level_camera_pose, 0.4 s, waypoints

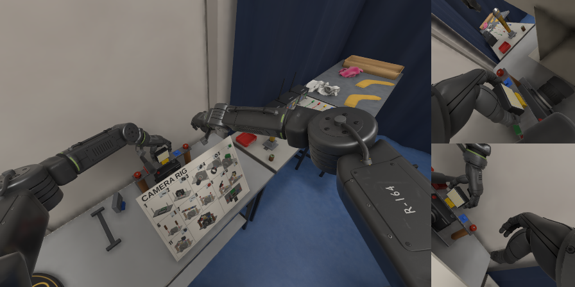R -54 449 533, 4 93 36, -74 -21 63, 40, tips 13 13 105, 20 66 105, 5 66 106, -8 34 56, -18 33 50. L -237 570 520, -2 100 3, -73 1 -68, 65, tips 14 1 104, 18 -76 105, 5 -76 105, -8 -36 48, -18 -35 43. Base. Camera 1553, 0 70 72, 100 0 0
R486612383504593536426479563040t500500500i500500500m500500500r500500500l500500500 L441643380498600503427501432065t500500500i500500500m500500500r500500500l500500500 B500500500

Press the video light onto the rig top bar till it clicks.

R487612383i501500500 L441640380498600503427501432077t498504500i501493500m500492500r500502505l501502505
